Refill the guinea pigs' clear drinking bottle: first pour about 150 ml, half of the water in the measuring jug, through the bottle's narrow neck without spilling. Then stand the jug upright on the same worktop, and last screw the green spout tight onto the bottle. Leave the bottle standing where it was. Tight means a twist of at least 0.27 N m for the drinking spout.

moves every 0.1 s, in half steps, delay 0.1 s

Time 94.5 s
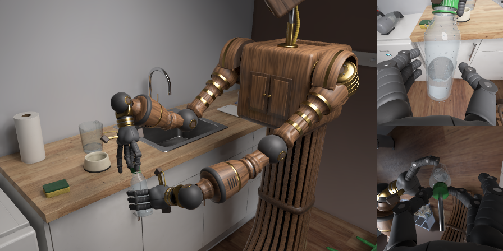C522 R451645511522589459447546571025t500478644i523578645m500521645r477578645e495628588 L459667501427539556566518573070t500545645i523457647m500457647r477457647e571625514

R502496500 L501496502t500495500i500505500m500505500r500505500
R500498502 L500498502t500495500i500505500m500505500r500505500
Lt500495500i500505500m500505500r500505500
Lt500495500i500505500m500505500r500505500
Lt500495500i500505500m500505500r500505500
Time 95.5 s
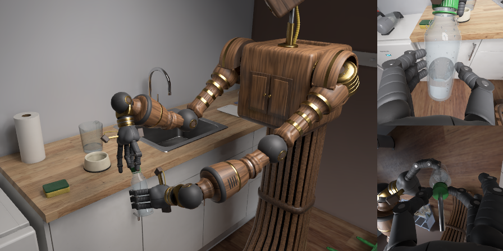C522 R451644511522589459447546571025t500478644i523578645m500521645r477578645e495628589 L459667501427539557566518573053t500537645i523466647m500466647r477467647e571625514

Lt500476494i500512498m500512498r500511498
Lt500476493i500514497m500514497r500513497
hold
Lr500513497
hold
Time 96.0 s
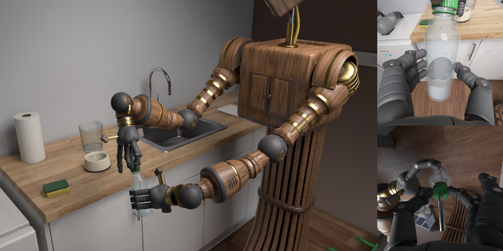C522 R451644511522589459447546571025t500478644i523578645m500521645r477578645e495628589 L458667501427539557566518573049t500534645i523467646m500467646r477468647e571625514

Rm500465482
hold
R502498499
hold
hold
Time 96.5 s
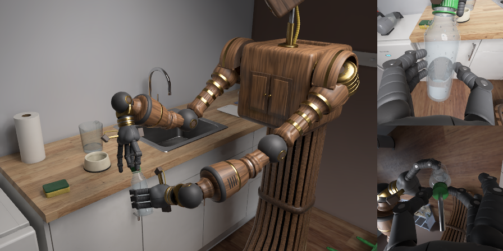C522 R451644512522588459447546571025t500478644i523578645m500521645r477578645e496628589 L459667501427539556566518573049t500534645i523467646m500467646r477468646e571625514

hold
R501496502
hold
hold
R500498502
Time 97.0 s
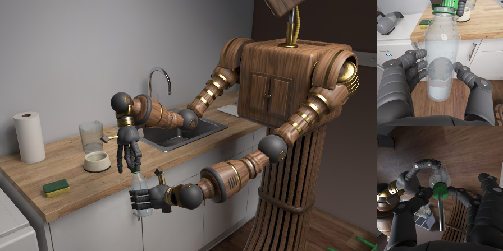C522 R451644511522588459447546571025t500478644i523578645m500521645r477578645e495628588 L459667501427539556566518573049t500534645i523467646m500467646r477468646e571625514

hold
R500498502500506498500
R501496502503514495500 L501498502
R503496505504520491500
R501496504505522489500
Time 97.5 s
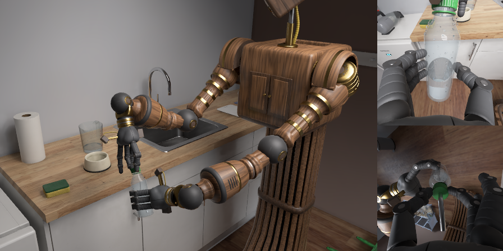C522 R451644511522589459453546575025t500478644i523578645m500521645r477578645e496628588 L459667501427539556566518573049t500534644i523467646m500467646r477468646e571625514

R498498501505522489500
R498500501505522489500 L500500500
R500500502507522489500
R501498502506522491500
R504496501504522491500 L502498500500498500500
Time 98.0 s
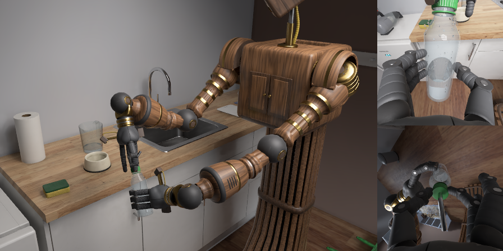C522 R451645512522589459471546584025t500478644i523578645m500521645r477578645e495628589 L459667501428539557567518572049t500534644i523467646m500467646r477468647e571624513

R502498500505522489500
R500498500504518491500 L500500498
R500498500
hold
L501498502
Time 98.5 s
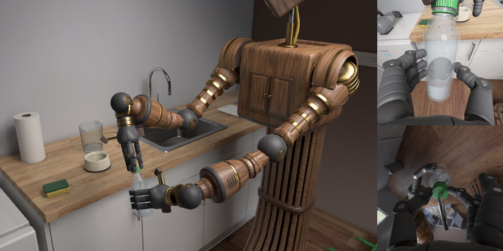C522 R451645511522589459488544589025t500478644i523578645m500521645r477578645e495628589 L458667501428539557567517572049t500533644i523466647m500467646r477468647e571624513

L501496502
R501496502 Lt500479494i500514497r500514497
R500498498 L501500496
R501500496501508496500
R500498498504514493500
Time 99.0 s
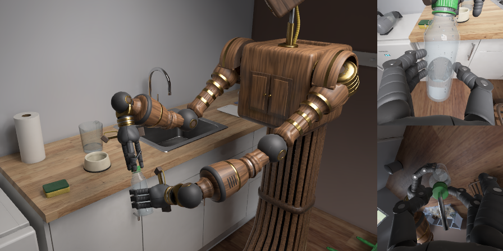C522 R451644512522589459488544589025t500478644i523578645m500521645r477578645e495628589 L459667501428539557567517572049t500533644i523467647m500467646r477468647e571624513

R501498502504518493500
R501496502504518493500
R501498504504518491500
R499498504504518491500
R500500502501514494500 L498500500
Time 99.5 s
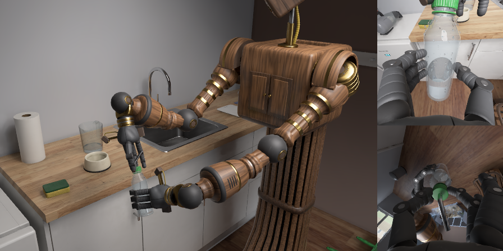C522 R451644512522589459504541591024t500478644i523578645m500520645r477578645e495628589 L459667501428539557567517572049t500534644i523467646m500467646r477468647e571625514

hold
R503496503500502498500
L501496502
hold
L498502500
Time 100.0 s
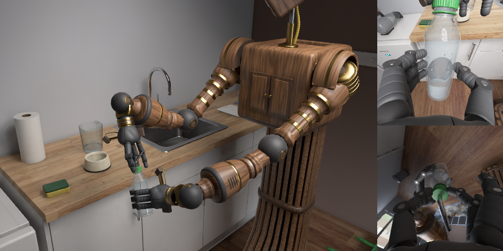C522 R451644512522589459508540591023t500478644i523578645m500519645r477578645e495628589 L459666501427539557566518573049t500534644i523467646m500467646r477468647e571625514

hold
hold
hold
L502498500
R502498500
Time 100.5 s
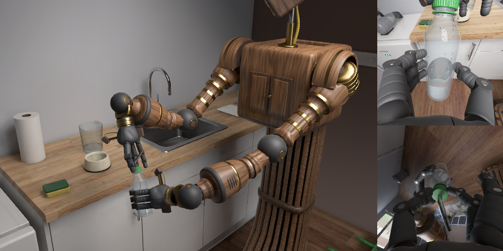C522 R451645512522589459509540591023t500478644i523578645m500519645r477578645e495628589 L459667501428539557567518572049t500534644i523467646m500467646r477468647e571625514

hold
hold
R500498500500500502500t500516495m500476490
R502498500t500505499m500493498 L500498500
Rt500499500m500501500
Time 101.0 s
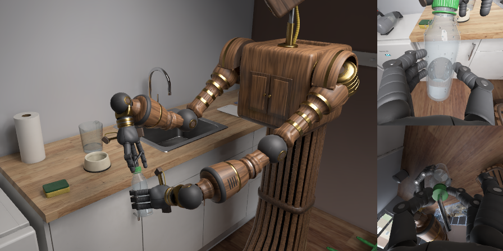C522 R451645511522589459507540591024t500478644i523578645m500519645r477578645e495628589 L459667501428539557566517573049t500534644i523467646m500467646r477468647e571625514

Rt500498500m500502500
Rt500497500m500503500
R501498502t500496500i500502499m500504500r500502499
R502500499t500492500i500512494m500509501r500513493
R501500496i500514492r500515491
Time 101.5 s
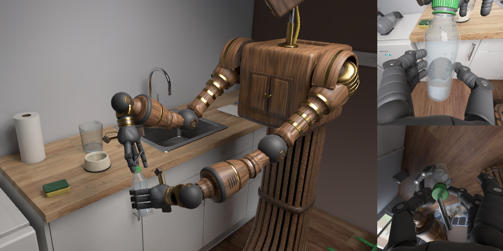C522 R451645512522589459508540591033t500473645i523579644m500524645r477579645e495628589 L459667501427539557566518573049t500534644i523467646m500467646r477468647e571625514

Rt500495500i500517490r500515491
Ri500514490r500513491
Ri500511492r500510492
hold
R501498502500498500500r500503497
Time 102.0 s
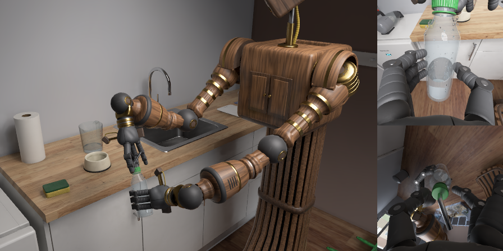C522 R451645511522589459508540591045t500468645i523601631m500531646r477599632e495628588 L459667501427539556566517573049t500534644i523467646m500467646r477468647e571625514

R501498502497486505500i500501499r500504496
R501498502493476511500r500503498
R502498500492472515500
R504496501492470515500r500504497 L501496502
R506496501492470515500r500502498
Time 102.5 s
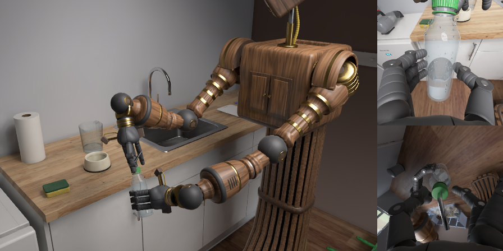C522 R451645511522589459488544589045t500468645i523602629m500531646r477601631e496628588 L459667501427539556566517573049t500534644i523467646m500467646r477468647e571625514

R503498503493472513500 L500498502
R501500502493472513500r500501499
R500498500492470515500 L500500502
R502498500492470515500r500503497
R506498501493472513500
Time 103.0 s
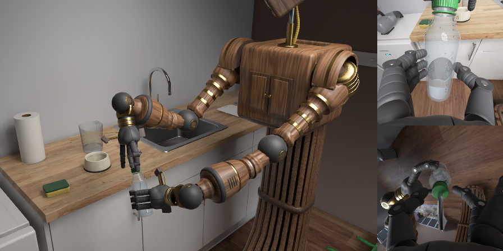C522 R452644511522589459458546578045t500468645i523603629m500531646r477601631e496629589 L458667501427539557566517573049t500534644i523467646m500467646r477468647e571625514

R506498501493472513500
R504498501493472513500 L502498499
R502498500496484507500
hold
hold
